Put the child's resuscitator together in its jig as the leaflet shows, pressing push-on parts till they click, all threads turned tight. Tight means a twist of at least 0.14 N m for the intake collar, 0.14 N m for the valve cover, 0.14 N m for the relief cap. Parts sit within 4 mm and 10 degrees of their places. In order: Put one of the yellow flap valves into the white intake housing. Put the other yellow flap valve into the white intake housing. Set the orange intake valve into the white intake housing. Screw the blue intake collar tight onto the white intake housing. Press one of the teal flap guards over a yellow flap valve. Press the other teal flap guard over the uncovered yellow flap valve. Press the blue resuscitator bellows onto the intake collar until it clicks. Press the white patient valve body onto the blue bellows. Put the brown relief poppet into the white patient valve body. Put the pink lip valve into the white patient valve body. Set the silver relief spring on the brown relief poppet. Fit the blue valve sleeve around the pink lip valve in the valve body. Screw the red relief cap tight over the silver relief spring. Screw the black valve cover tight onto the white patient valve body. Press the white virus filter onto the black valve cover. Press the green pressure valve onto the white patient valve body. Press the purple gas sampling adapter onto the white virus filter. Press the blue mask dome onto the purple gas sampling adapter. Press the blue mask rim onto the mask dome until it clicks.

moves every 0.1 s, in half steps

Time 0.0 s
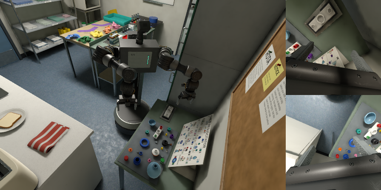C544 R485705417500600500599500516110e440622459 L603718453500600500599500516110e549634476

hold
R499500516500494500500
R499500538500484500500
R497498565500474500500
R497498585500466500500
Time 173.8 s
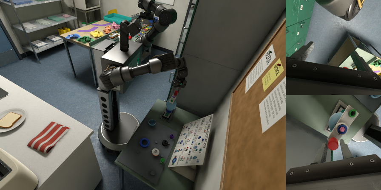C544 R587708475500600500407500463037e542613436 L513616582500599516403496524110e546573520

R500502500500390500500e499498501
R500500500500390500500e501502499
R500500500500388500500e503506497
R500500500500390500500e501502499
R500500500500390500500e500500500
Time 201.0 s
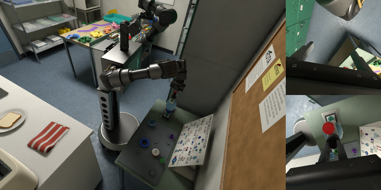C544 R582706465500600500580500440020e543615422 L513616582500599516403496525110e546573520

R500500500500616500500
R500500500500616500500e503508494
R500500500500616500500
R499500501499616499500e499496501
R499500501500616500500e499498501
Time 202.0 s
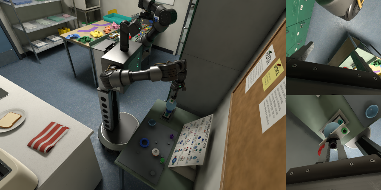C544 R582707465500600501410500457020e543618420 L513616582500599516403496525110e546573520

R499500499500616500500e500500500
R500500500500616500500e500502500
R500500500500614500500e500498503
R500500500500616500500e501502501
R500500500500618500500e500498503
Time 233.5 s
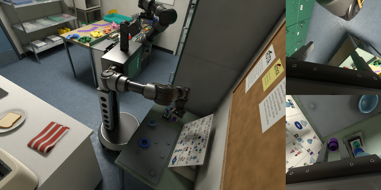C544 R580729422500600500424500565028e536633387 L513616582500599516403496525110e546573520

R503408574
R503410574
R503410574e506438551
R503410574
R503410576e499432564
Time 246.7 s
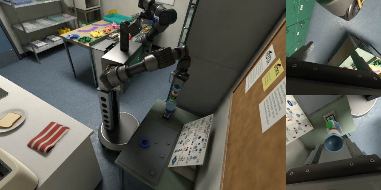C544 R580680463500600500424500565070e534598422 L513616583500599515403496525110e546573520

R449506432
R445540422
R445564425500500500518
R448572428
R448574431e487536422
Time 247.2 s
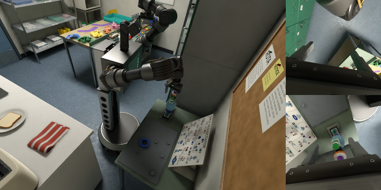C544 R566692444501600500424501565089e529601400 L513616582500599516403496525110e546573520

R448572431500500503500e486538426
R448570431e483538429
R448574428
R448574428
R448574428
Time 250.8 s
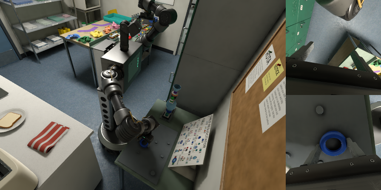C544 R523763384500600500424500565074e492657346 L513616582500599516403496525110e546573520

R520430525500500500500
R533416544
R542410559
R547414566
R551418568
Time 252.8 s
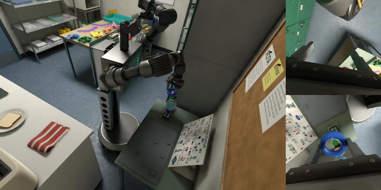C544 R569680448500600500424500565074e527596404 L513616582500599516403496525110e546573520

R561464581e526490602
R561488581e528506602
R545512562
R527522535
R508518511
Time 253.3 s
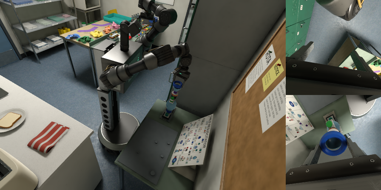C544 R581677465500600500424500565074e533597425 L513616583500599515403496525110e546573520

R501508499
hold
hold
R500500503
hold
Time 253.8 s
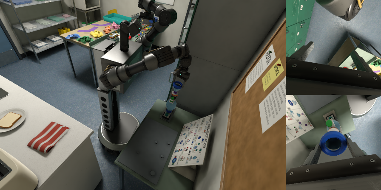C544 R582678465500600500424500565074e534597425 L513616582500599516403496525110e546573520

R500502500
R499510499
R499518499
R500522500
R500522500
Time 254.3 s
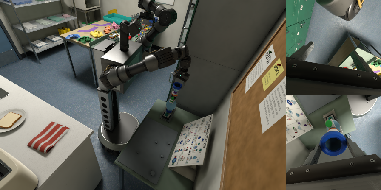C544 R582681465500600500424500565074e535599424 L513616582500599516403496525110e546573520

R500520500
R499522499
R500526500
R501530499
hold
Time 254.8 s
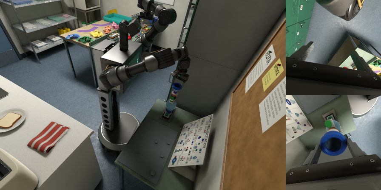C544 R581682466501600500424501565074e535600424 L512616582500599516403496525110e546573520

R501528499
R501516499
R501502499
R501500499
hold
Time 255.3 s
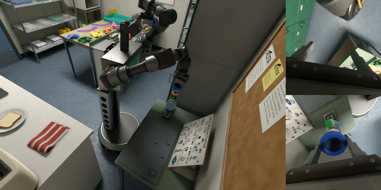C544 R582682465500600500424500565074e535600424 L513616582500599516403496525110e546573520

hold
hold
hold
R500500500500500500510
hold
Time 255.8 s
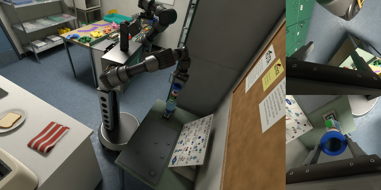C544 R582682466501600500424500565083e535600424 L513616582500599516403496525110e546573520

hold
hold
R500498500500500500510
R500486500
R499466499
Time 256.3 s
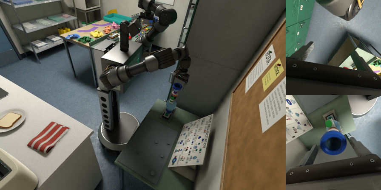C544 R582681465501600500424500565094e535600424 L513616582500599516403496525110e546573520

R490446490
R479436476e463450486
R460450452e453444459
R442476434e453460428
R432496421e455478407
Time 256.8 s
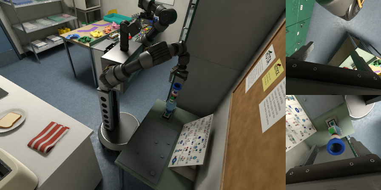C544 R572670455501600500424501565094e526589416 L513616583500599515403496524110e546573520

R432500418e456488405
R436500422e455492412
R441500432e455494424
R453500448
R467500465
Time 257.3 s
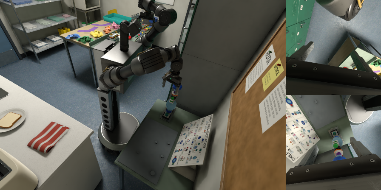C544 R558670438501600501424501565094e514587394 L513616582500599516403496525110e546573520

R484500482
hold
hold
hold
hold
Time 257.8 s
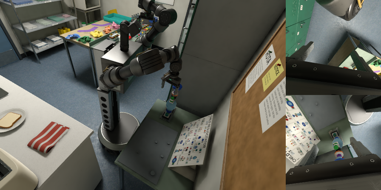C544 R557670436501600500424500565094e513587392 L513616582500599516403496525110e546573520

hold
R499500499
hold
hold
hold
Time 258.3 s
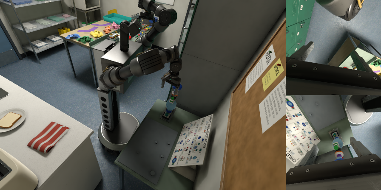C544 R557670436501600500424500565094e513587392 L513616582500599516403496525110e546573520

hold
hold
hold
hold
hold
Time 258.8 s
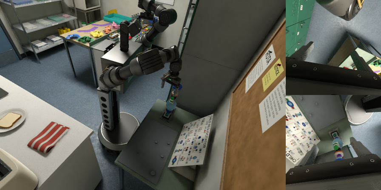C544 R557670436501600500424500565094e513587392 L513616582500599516403496525110e546573520

done
